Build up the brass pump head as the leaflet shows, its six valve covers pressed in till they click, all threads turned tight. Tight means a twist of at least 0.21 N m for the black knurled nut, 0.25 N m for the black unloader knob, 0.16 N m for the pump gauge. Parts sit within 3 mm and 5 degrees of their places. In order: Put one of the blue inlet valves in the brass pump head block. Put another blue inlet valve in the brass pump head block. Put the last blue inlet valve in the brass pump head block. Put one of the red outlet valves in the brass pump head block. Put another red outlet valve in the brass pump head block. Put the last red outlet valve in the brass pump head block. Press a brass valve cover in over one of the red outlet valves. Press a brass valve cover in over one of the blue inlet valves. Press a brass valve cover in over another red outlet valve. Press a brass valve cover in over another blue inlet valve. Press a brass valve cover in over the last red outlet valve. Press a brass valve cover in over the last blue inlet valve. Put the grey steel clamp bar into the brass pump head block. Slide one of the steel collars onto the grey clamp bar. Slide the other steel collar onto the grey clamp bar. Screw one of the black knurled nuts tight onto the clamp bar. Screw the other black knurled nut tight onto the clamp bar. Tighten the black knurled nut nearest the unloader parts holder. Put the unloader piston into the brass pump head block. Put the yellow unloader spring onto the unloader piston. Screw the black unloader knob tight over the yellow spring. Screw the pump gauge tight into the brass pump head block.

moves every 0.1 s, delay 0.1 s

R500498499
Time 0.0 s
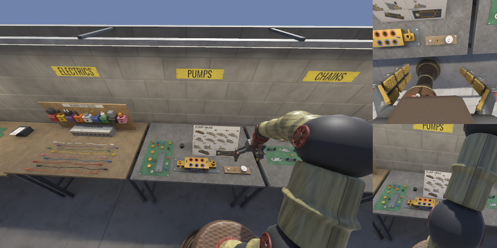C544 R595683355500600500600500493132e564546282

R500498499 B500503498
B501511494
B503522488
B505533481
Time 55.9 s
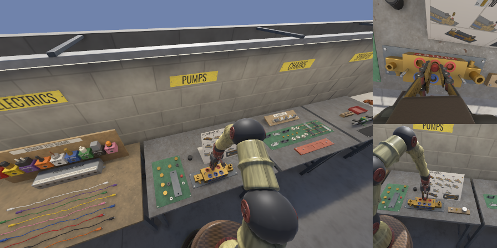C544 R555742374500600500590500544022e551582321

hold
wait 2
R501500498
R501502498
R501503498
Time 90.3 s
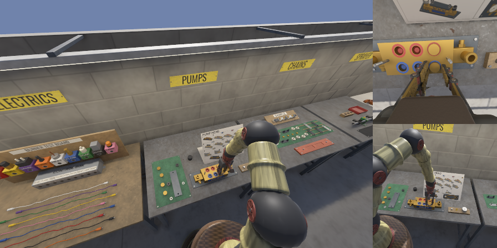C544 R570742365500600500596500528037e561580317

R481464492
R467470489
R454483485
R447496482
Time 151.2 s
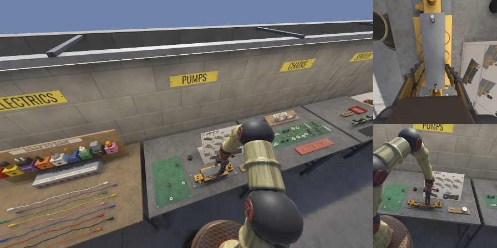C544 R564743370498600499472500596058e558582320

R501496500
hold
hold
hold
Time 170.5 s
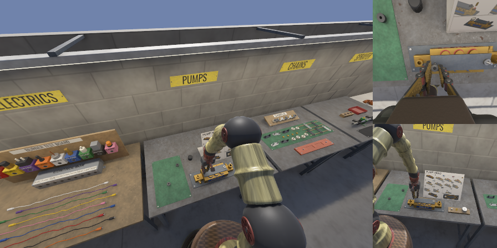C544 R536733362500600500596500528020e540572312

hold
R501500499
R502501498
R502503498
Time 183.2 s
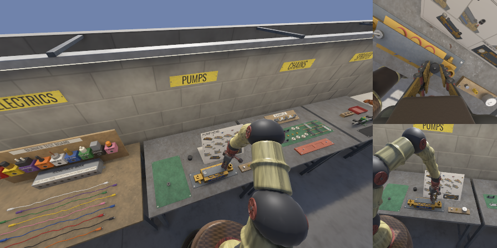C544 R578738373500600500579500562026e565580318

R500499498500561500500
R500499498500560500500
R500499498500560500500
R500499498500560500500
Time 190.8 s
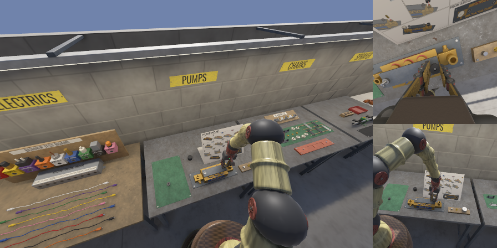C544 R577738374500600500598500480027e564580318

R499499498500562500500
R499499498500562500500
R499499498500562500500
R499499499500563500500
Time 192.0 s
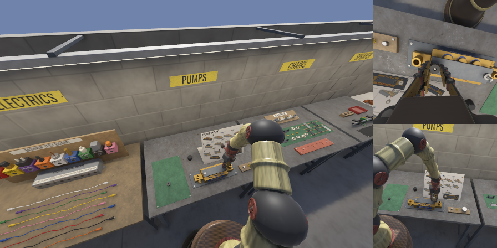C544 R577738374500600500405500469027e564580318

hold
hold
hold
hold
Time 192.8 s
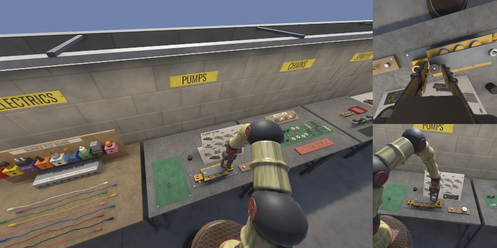C544 R577738374500600500400500492037e564580318

hold
hold
hold
hold
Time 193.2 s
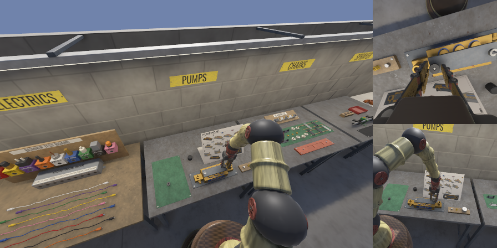C544 R577738374500600500400500492037e564580318

R500498498500476500500
R500498499500451500500
R500499499500438500500
R501499499500438500500
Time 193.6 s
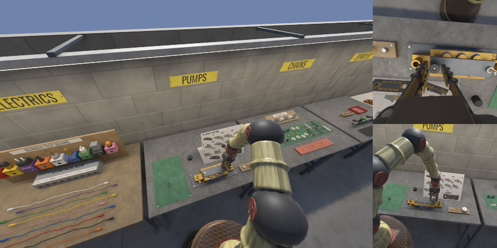C544 R577738374500600500419500442037e564580318

R501499499500438500500
R500498499500438500500
R500498499500438500500
R500498499500437500500
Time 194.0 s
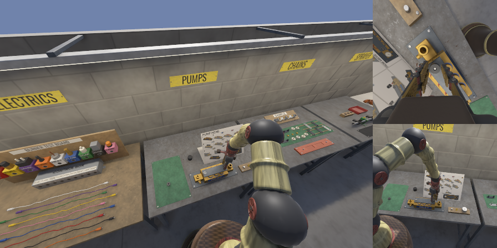C544 R577738374500600500492500400037e564580318

R500498499499437500500
R500498499499438500500
R500499499500438500500
R501499498500438501500
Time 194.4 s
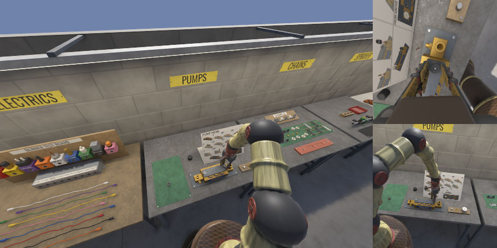C544 R577738374500600500572500430037e564580318

R501498498500438501500
R500498499500438500500
R500499499500437500500
R500499499500437500500
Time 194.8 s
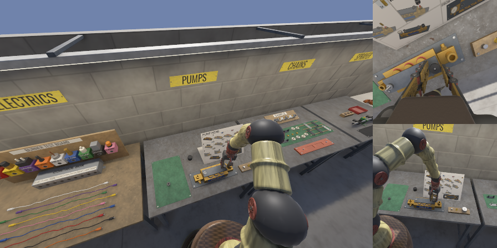C544 R577738374500600499599500510037e564580318

R500498499500438500500
R500498499500438500500
R500498499500437500500
R500498499500437500500
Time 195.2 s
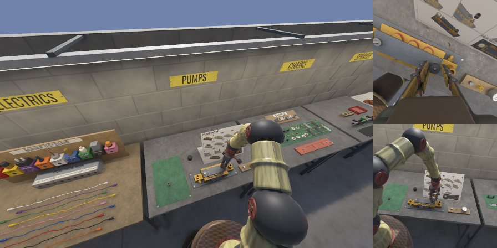C544 R577738374500600499556501583037e564580318

R500498499500438500500
R500499499500442500463
R500499499500462500500
R500499499500484500500
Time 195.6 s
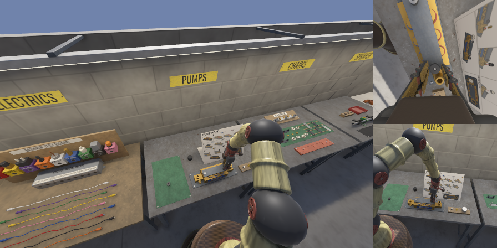C544 R577738374500600499484501599037e564581318

hold
hold
hold
hold
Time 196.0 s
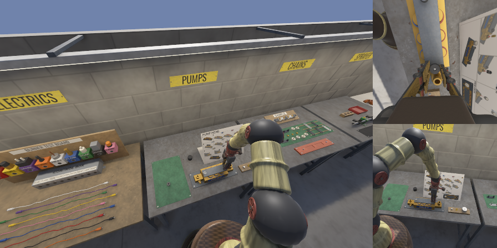C544 R577738374500600499481501598028e564581318

hold
hold
hold
R500498499501504500500
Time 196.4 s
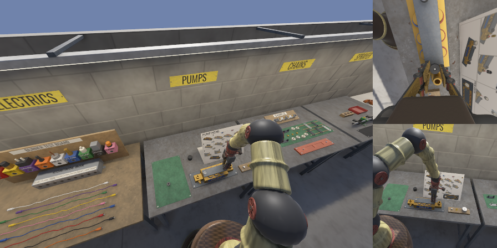C544 R577738374500600499481501598027e564581318

R500498499501524500500
R500498499500547500500
R500498499500560500500
R500498499501562500500
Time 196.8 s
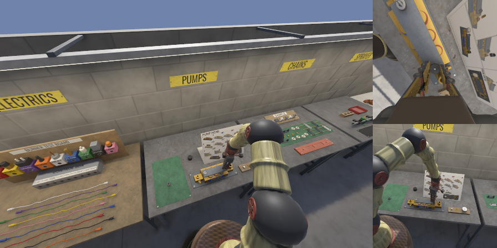C544 R577738374500600499534501594027e564581318

R500498499501562500500
R500498499500563500500
R500498499500563500500
R500498499501562500500
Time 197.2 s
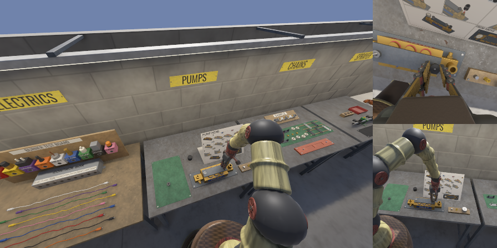C544 R577738374500600499594501534027e564581318

R500498498500562500500
R500498498500563500500
R500498498500563499500
R499498498500562499500
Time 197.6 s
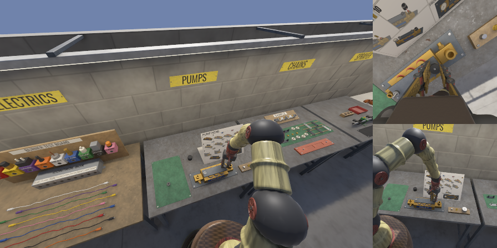C544 R577738374500600500586500449027e564581318

R499498499500562500500
R499498499500562500500
R499498499500563500500
R499498499500563500500
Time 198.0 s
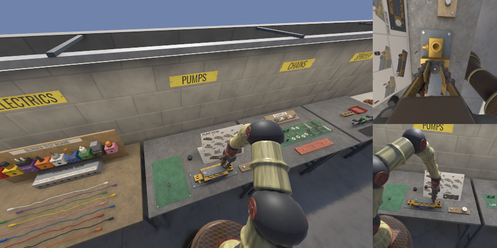C544 R577738374500600500517500401027e564581318

R499498499500563500500
R499498499500562500500
R499498499500562500500
R499498499500562500500
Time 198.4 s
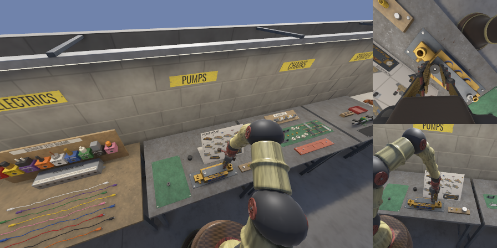C544 R577738374500600500435500424027e564581318

R499498499500563500500
R499498499500559500510
R499498499500538500500
R499498499500516500500
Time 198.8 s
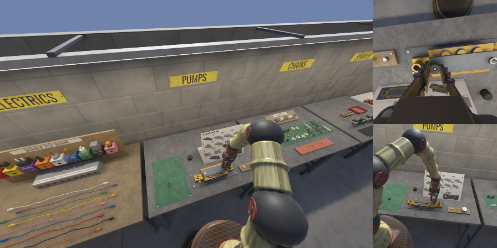C544 R577738374500600500401500489027e564581318

hold
hold
hold
hold
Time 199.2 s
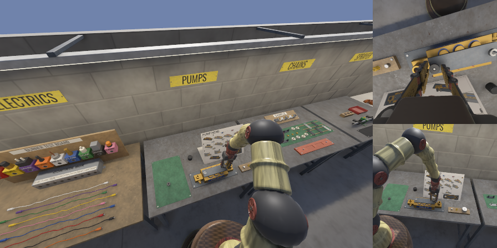C544 R577738374500600500400500492037e564581318

hold
R501498499500475500500
R501498499500451500500
R500499499500439500500
R500499499500438500500
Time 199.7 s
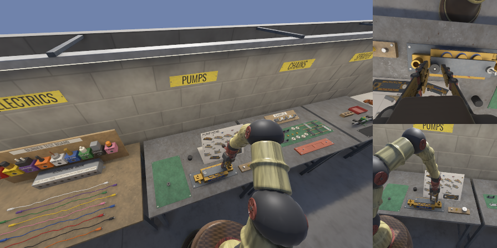C544 R577738374500600500418500442037e564581318

R500499499500437500500
R500498499500437500500
R500498499500438500500
R500498499500438500500
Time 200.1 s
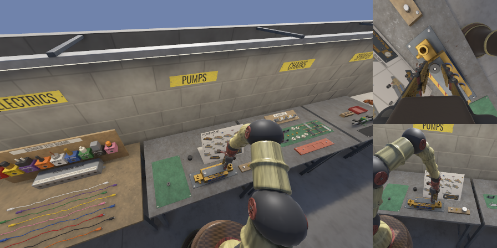C544 R577738374500600500492500400037e564581318

R500498499500438500500
R500498499500438500500
R500498499499438500500
R501499499499437500500
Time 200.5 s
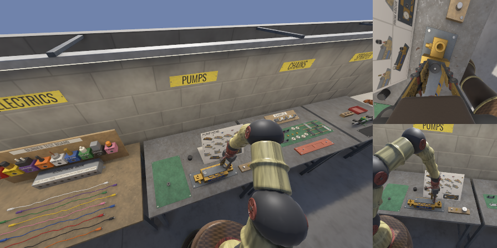C544 R577738374500600500571500430037e564581318

R501499499500437500500
R500499499500438501500
R500498498500438500500
R500498499500438500500
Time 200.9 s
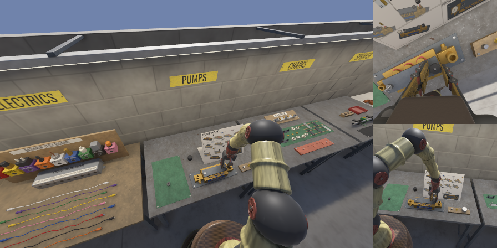C544 R577738374500600499599500510037e564581318

R500498499500437500500
R500498499500437500500
R500499499500438500500
R500499499500438500500
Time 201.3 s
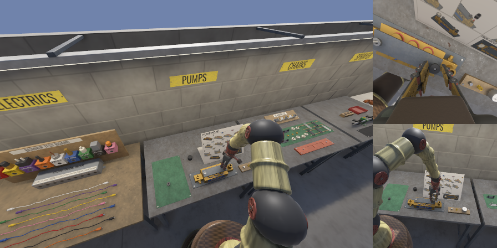C544 R577738374500600499556500583037e564581318

R500498499500438500500
R500498499500441500463
R500498499500462500500
R500499499500484500500
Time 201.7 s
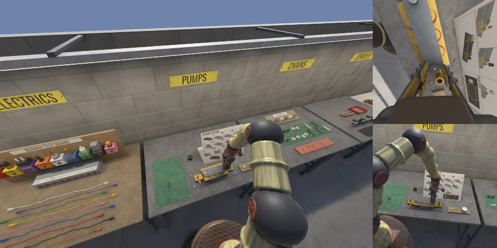C544 R577738374500600499484501599037e564581318

hold
hold
hold
R500498499
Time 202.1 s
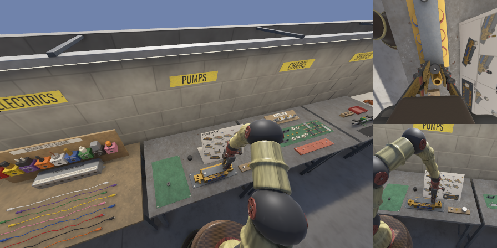C544 R577738374500600499481501598028e564581318

hold
hold
hold
R500498499500504500500
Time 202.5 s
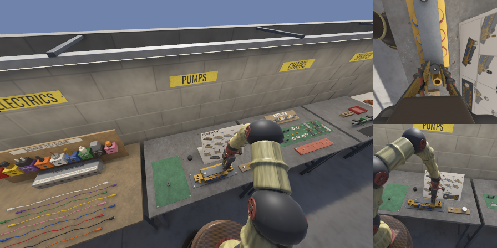C544 R577738374500600499481501598027e564581318

R500498499500524500500
R500498499500547500500
R500498499500560500500
R500498499500562500500
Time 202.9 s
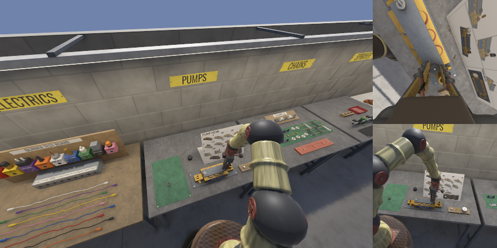C544 R577738374500600499534501594027e564581318

R500498499500562500500
R500498499500563500500
R500498499500563500500
R500498498500562500500
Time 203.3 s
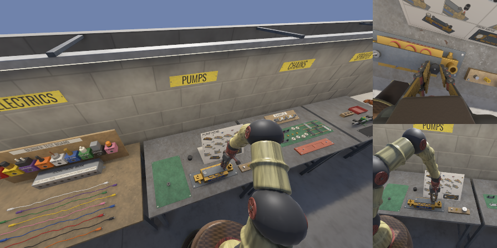C544 R577738374500600499594501534027e564581318

R500498498500562499500
R500498498500562499500
R500498498500563499500
R499498498500563499500
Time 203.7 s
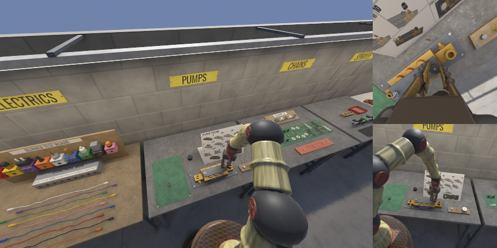C544 R577738374500600499586500450027e564581318

R499498498500562499500
R499498499500562500500
R499498499500562500500
R499498499500563500500
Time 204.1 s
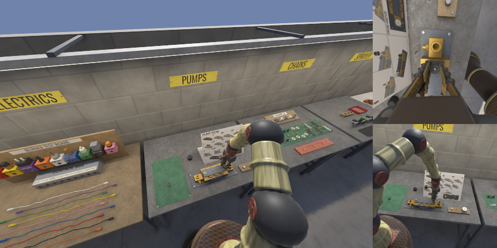C544 R577738374500600500517500401027e564581318

R499498499500563500500
R499498499500562500500
R499498499500562500500
R499498499500562500500
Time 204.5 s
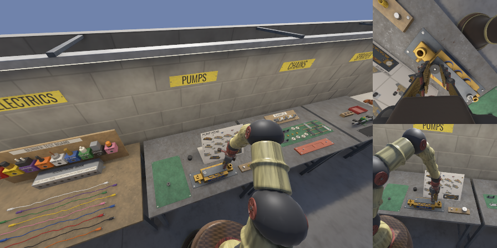C544 R577738374500600500435500424027e564581318

R499498499500563500500
R499498499500559500510
R499498499500538500500
R499498499500515500500
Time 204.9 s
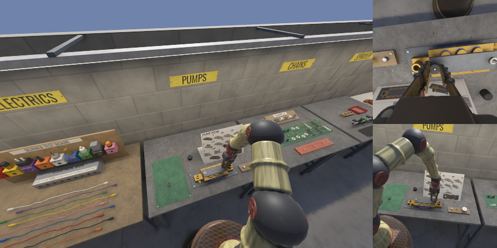C544 R577739374500600500401500489027e564581318

hold
R499498500500500500500
hold
hold
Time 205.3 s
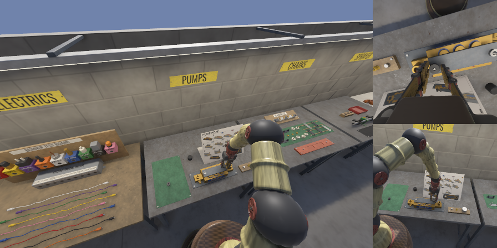C544 R577738374500600500400500492037e564581318

hold
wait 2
R501498498500476500500
R501498498500452500500
R500499499500439500500
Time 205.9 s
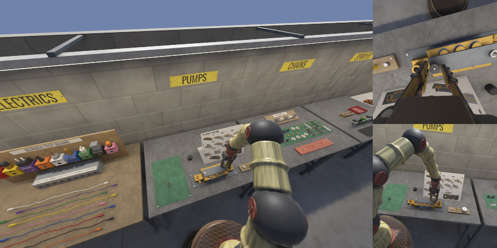C544 R577738374500600500404500471037e564581318

R500499499500438500500
R500499499500437500500
R500498499500437500500
R500498499500438500500
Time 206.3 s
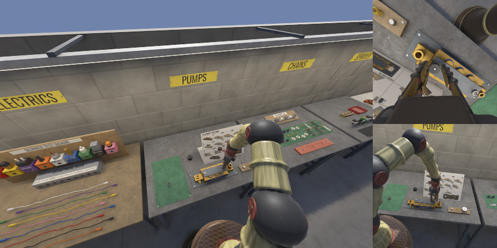C544 R577739374500600500461500408037e564581318

R500498499500438500500
R500498499500438500500
R500498499500438500500
R500499499500438500500
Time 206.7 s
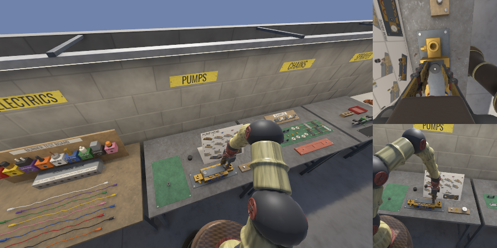C544 R577738374500600500545500411037e564581318

R500499499500437500500
R500499498500437500500
R501498499500438500500
R501498499500438500500
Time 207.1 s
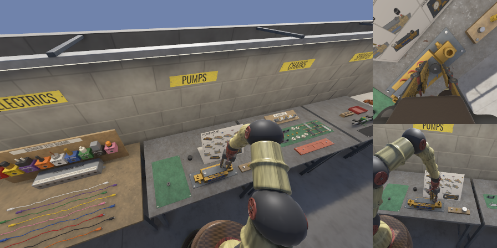C544 R577739374500600500597500478037e564581318

R500498499500438500500
R500498499500438500500
R500498499500438500500
R500498499500438500500
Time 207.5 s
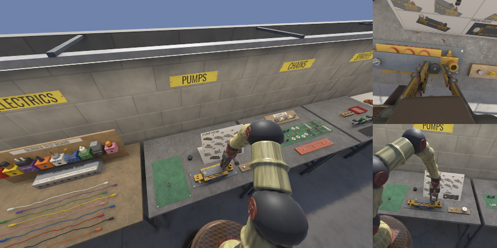C544 R577738374500600500580500560037e564581318

R500499499500437500500
R500499499500437500500
R500499499500442500463
R500498499500462500500
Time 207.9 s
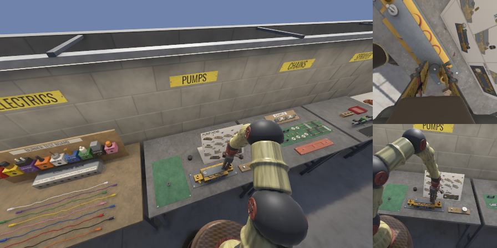C544 R577739374500600499505501600037e564581318

hold
hold
hold
hold
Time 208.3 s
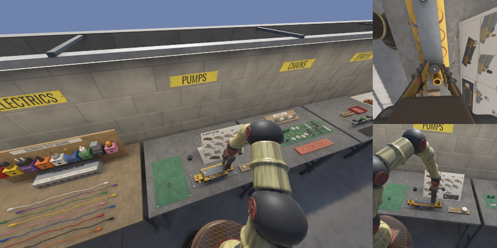C544 R577738374500600499482501598029e564581318

hold
hold
hold
hold
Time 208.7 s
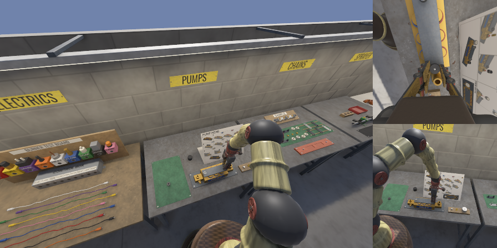C544 R577738374500600499482501598027e564581318

R500498499500504500500
R500499499500524500500
R500499499500546500500
R500499499500559500500
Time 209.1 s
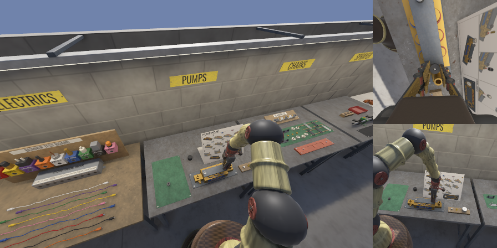C544 R577738374500600499504501600027e564581318

R500499499500562500500
R500499499500563499500
R500499499500563499500
R500499499500562500500
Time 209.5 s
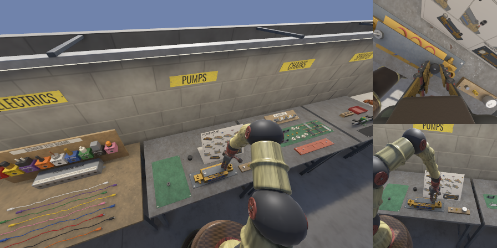C544 R577738374500600499579500562027e564581319

R500499499501562500500
R500499499501562500500
R500499499500563500500
R500499499500563500500
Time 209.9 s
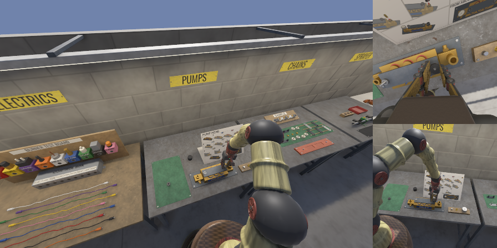C544 R577739374500600499598500480027e564581318

R500499499500563499500
R499499499500562499500
R499499499500562499500
R499499499500562500500
